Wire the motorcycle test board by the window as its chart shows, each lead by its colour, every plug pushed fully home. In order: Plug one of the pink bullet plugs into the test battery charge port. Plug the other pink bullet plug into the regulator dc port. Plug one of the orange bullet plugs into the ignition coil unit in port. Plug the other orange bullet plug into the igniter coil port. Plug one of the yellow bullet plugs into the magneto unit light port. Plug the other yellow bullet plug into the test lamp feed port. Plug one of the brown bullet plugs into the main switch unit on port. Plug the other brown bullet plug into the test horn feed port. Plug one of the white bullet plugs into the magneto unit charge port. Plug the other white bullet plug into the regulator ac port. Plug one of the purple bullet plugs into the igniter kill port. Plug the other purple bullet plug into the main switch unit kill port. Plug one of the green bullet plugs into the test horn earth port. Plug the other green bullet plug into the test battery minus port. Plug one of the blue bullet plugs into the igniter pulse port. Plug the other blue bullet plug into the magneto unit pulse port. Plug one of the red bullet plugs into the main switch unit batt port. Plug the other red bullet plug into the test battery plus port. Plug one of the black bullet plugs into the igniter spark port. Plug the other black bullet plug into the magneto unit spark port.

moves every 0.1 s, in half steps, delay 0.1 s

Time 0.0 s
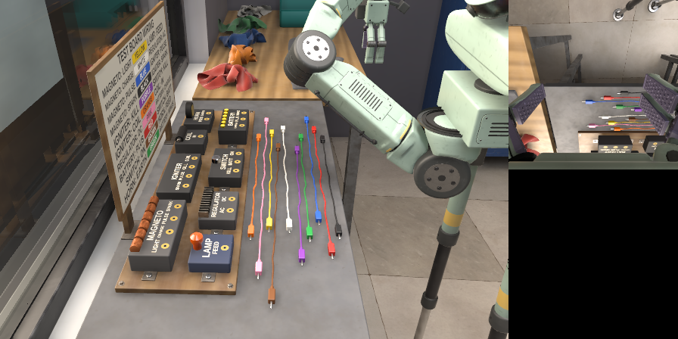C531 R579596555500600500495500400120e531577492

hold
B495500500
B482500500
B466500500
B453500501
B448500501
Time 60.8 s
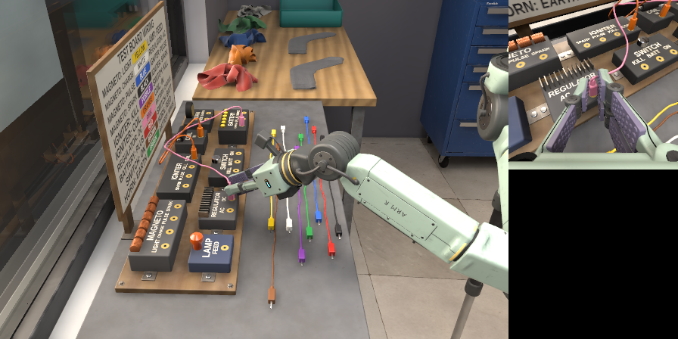C531 R491628446429555545554500584012e608624376

R496516502499500498500
R498506501500500500510
R498504501499500498506
R496502502
hold
R500498500500500500500
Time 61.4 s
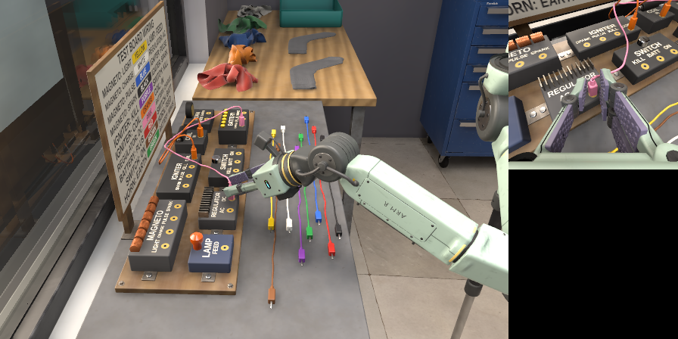C531 R491629447429554545554500584018e608625376

hold
hold
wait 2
R512486492
R525472482497502499500
R527470481489508494500
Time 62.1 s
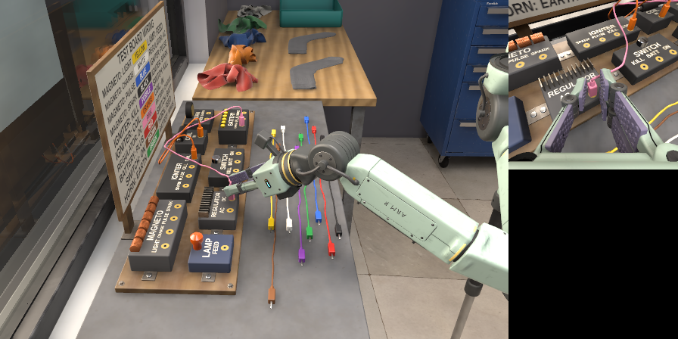C531 R492628446429554545554500584018e609624376

R519478489477514488500
R514484492471516484500
R512486492468518483500
R511490495469518485500
R511490495469518485500
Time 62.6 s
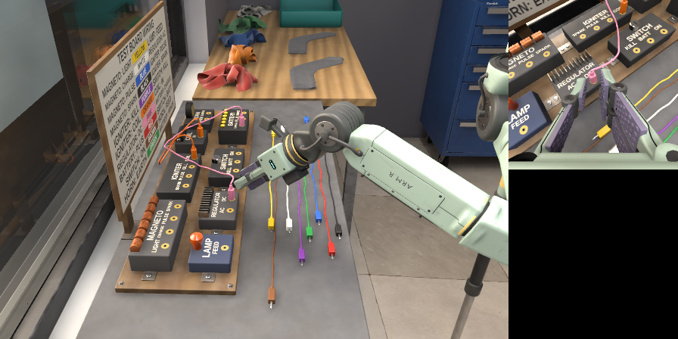C531 R497621442442571539565511575018e605605373

R511494495469516485500
R511494495468516483500
R511496495468518483500
R512498497471518484500
R514500496471516484500
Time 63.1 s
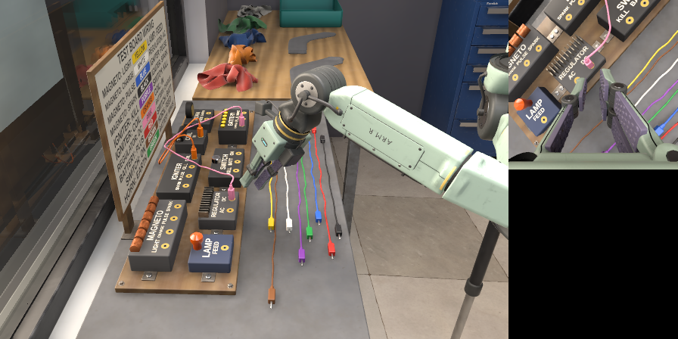C531 R500620441459588525578520559018e596589376

R514502496469516485500
R512502497469516485500
R511504500469516485500
R510506498469516485500
R512508497469518485500
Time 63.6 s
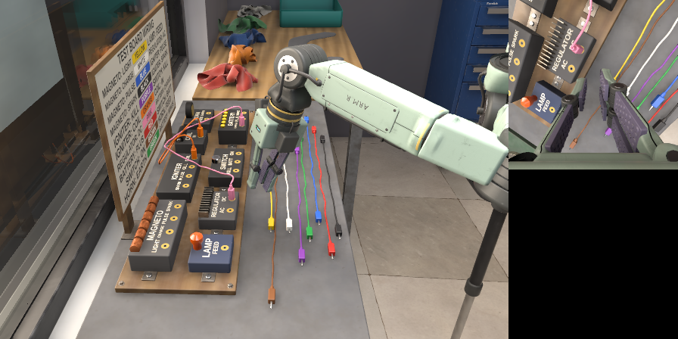C531 R503620440473596506588522542018e589579381

R513510499471518484500
R511510500471516484500
R509510500468516483500
R509512500469516485500
R507514501469518485500
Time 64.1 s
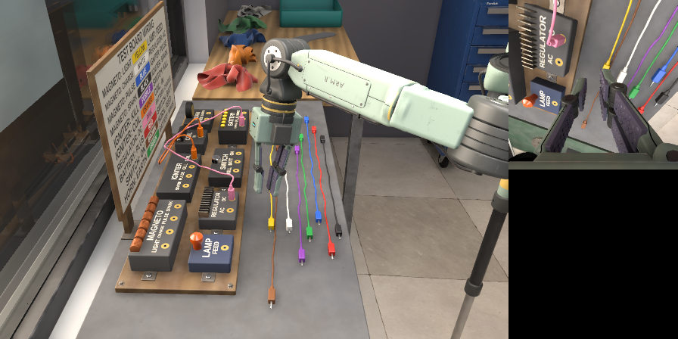C531 R506623440486597482596518521018e580570389

R507514501469518485500
R505516502469518485500
R505518502469516485500
R505522502471516484500
R505526502472516486500
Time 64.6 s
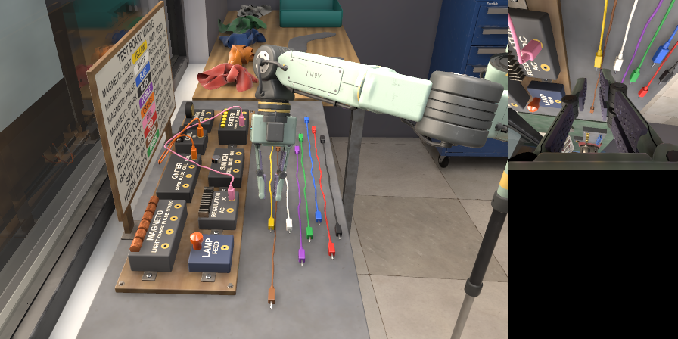C531 R508628440495589455600506500018e569564401

R503528501483510492500
R503528501
R500518500
R500506500500500500500
hold
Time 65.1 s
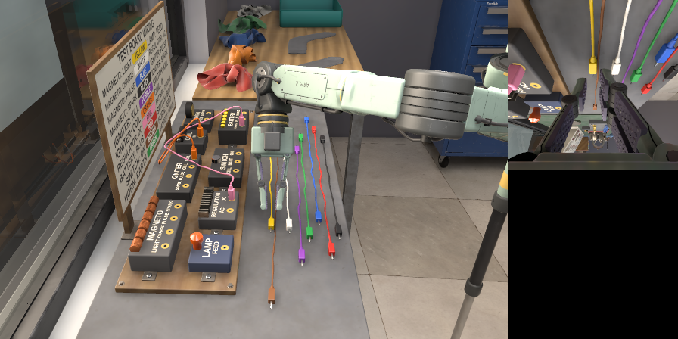C531 R509634441497584446600500494018e566566404

hold
R500512500
R500526500
R500528500
R500524500
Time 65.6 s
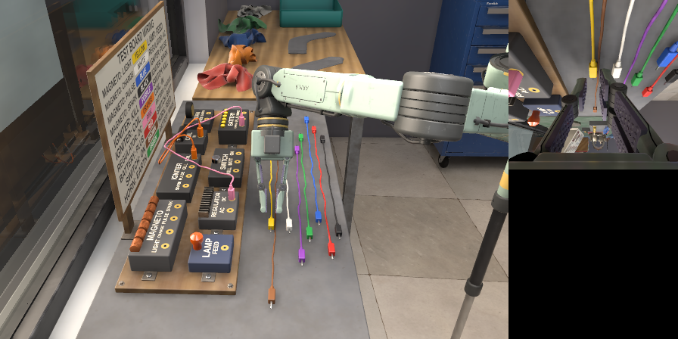C531 R509636441497584446600500494018e565567404

R500520500
R500516500
R500508500
hold
R500504500500500500483
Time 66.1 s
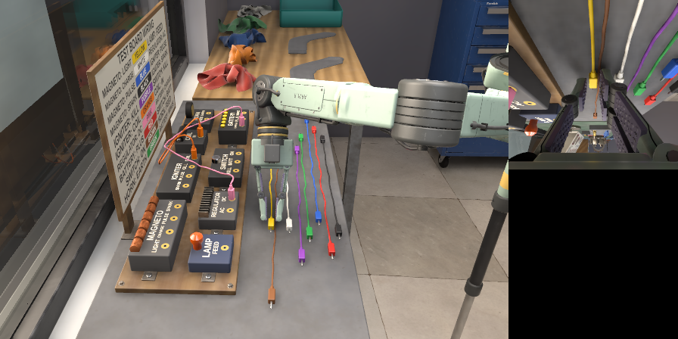C531 R509640440496584446600500494018e564569404

hold
hold
hold
hold
hold
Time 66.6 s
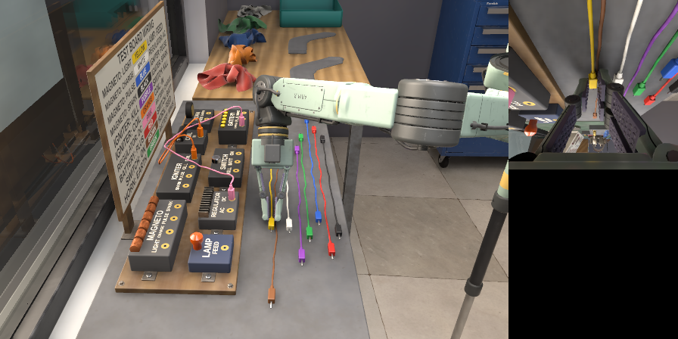C531 R509640440497584446600500494011e564569404

hold
hold
R499482498
R499458498505498502500
R503428492513494505500e534476474
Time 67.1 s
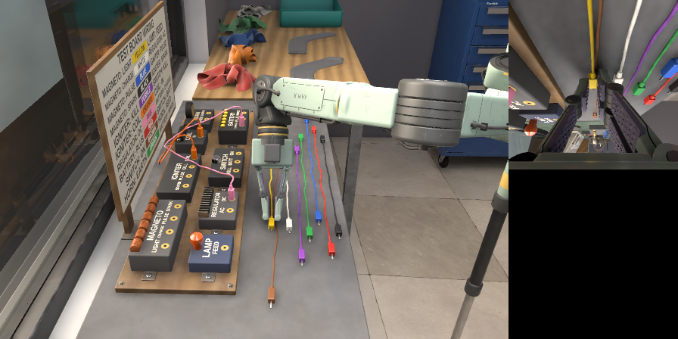C531 R509638440496584446600500494011e566567403

R509410485522490510500
R513404479529486511500
R513406475532484512500
R513412470532484512500
R515412465534484511500
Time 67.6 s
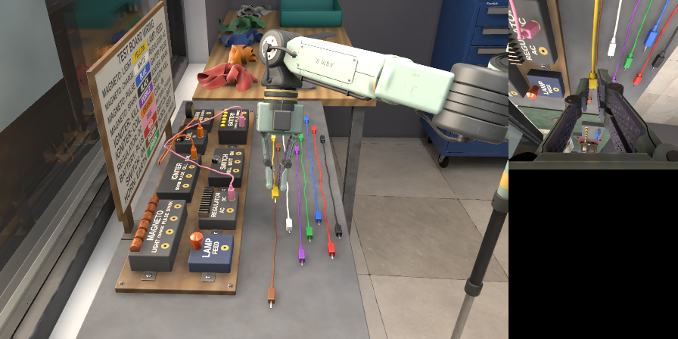C531 R511617436493593464599509504011e578561394

R514416459534486511500
R510416454532484512500
R502422451532484512500
R494426448532486512500
R481434443532486512500
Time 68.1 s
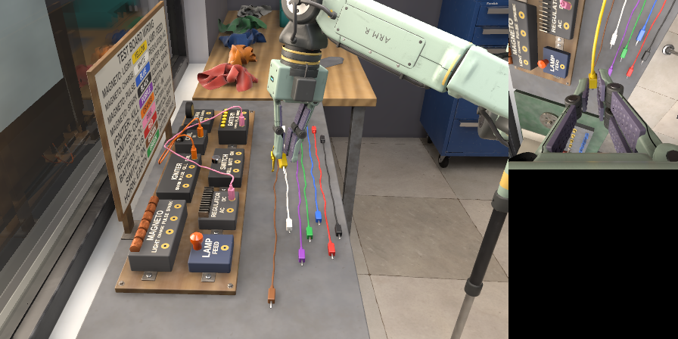C531 R514593425484598492596517522011e596561383

R467442440532484512500
R446464443532484512500
R431484450533484514500
R423504460533486514500
R418518469531484515500
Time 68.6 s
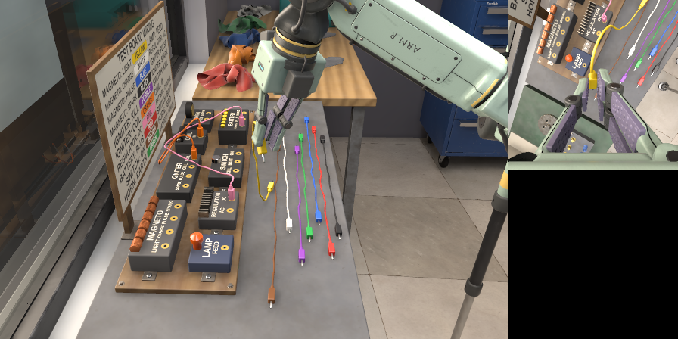C531 R504581410473594519590518541011e597567381

R418534478530484513500
R420544483533484514500
R423552489533484514500
R426560491533484514500
R433568497533484514500
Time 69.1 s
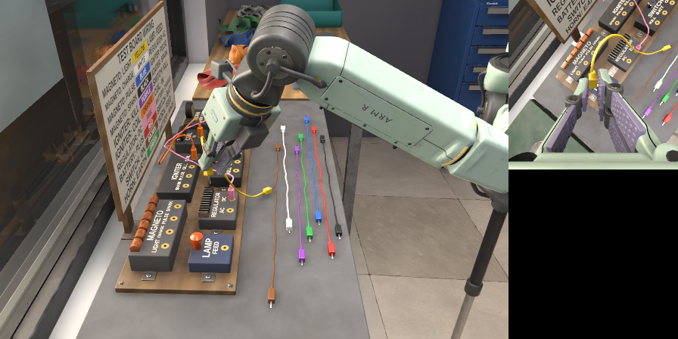C531 R481590404457580542580512559011e587585381

R440572498531484515500
R446578502531484515500
R454586505532484512500
R466586507525488511500
R477582508517492508500
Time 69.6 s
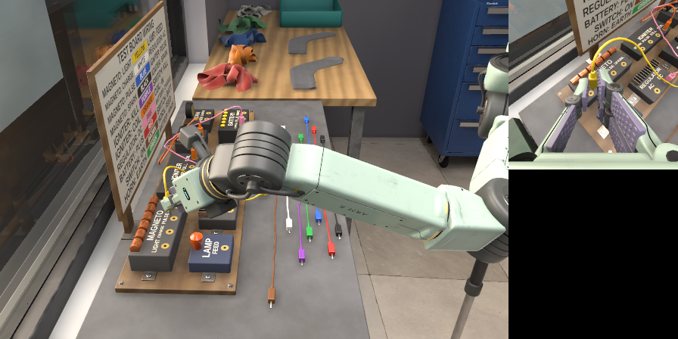C531 R467608403443561555571503571011e587603380

R488562508508496503500
R495542504
R500518500
hold
hold
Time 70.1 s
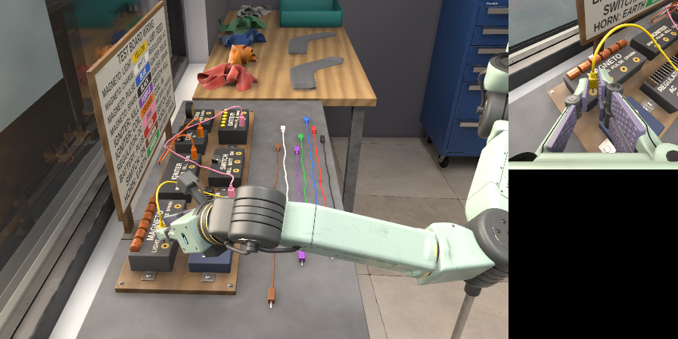C531 R464622404439555557568500573011e588614381

hold
R500504500
R501510502
R501514502
R500514500
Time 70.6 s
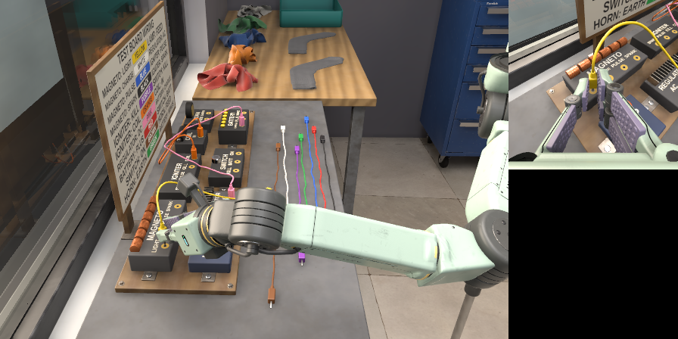C531 R464624404439555557568500573011e588615381

R500518500499500498500
R500522500498500496500
R498530501
R498532501498500496500
R498530501
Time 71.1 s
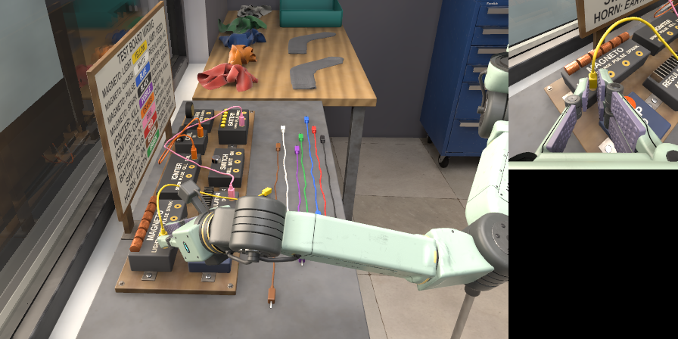C531 R464627404438554557568500574011e588617382

hold
hold
R500514500498500496500
R500508500500500500510
R500504500500500500507
hold
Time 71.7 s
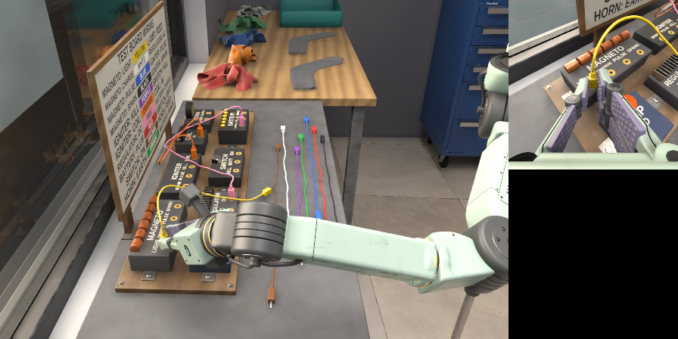C531 R464629404438554557568500574015e589618382

hold
hold
hold
hold
R500498500
hold
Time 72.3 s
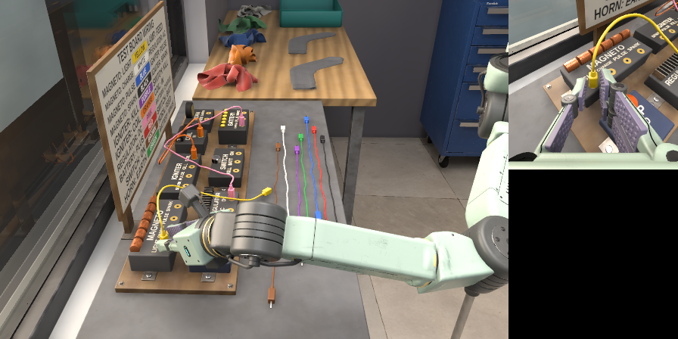C531 R464628404438554557568500574018e589618382

hold
hold
R511486491
R525470482500502500500
R548462490496512500500
R564466506490524498500
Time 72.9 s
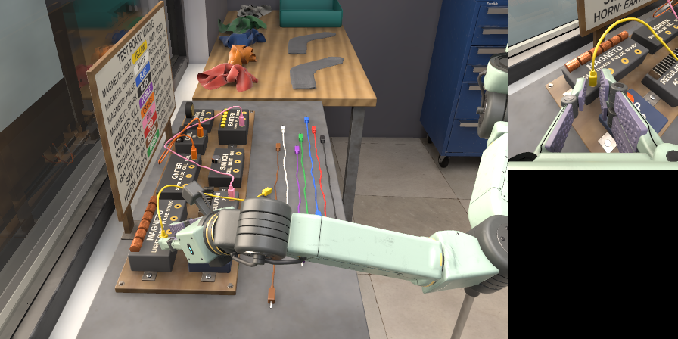C531 R468624402439554558569500573018e592616380

R567476518486530498500
R562486525486534498500
R558494531486536498500
R556498536486536498500
R554500542486536498500
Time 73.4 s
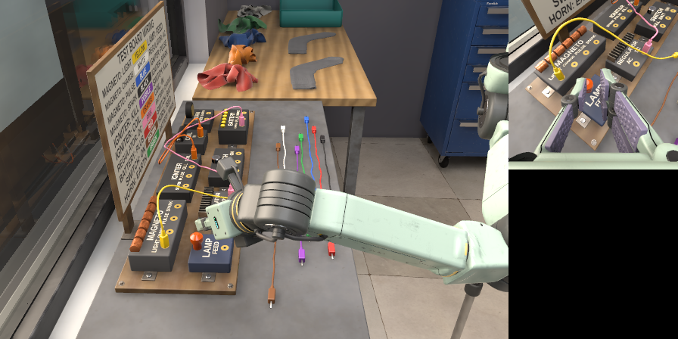C531 R483619407455562564585506553018e595612377

R551500545483536497500
R548502549483538497500
R543504553486536498500
R541506556486536498500
R535506559485536496500
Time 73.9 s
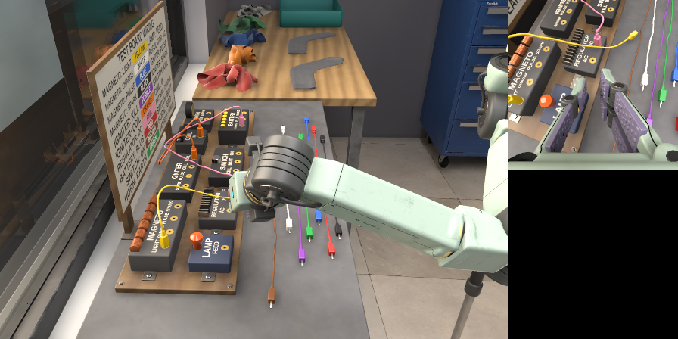C531 R496620419477572565597510522018e594609377

R532506562485536496500
R528508562486536498500
R522510565484536498500
R519510566484534498500
R515512568486534498500
